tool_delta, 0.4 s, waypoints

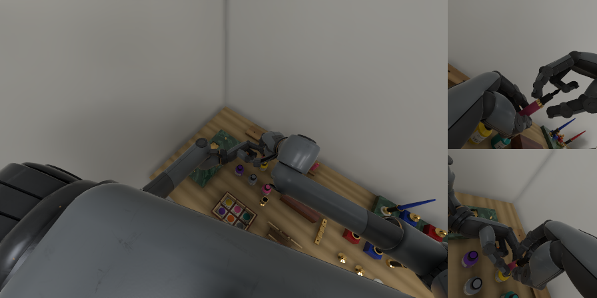R 146 536 288, 2 100 -1, -9 1 100, 19, tips 17 30 123, 25 67 124, 6 65 125, -13 40 64. L 144 585 296, 86 1 -50, -50 2 -86, 9, tips 17 -34 123, 25 -59 124, 6 -59 124, -14 -43 56. Base. Head 20 60. Camera 729, 0 87 50, 100 0 0

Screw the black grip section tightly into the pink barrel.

R499500498499500403499t500499501i500498501m500500500r500500503 L500500499500500500491t503481493i499511496m500507496r500500500 B500500500 E499500
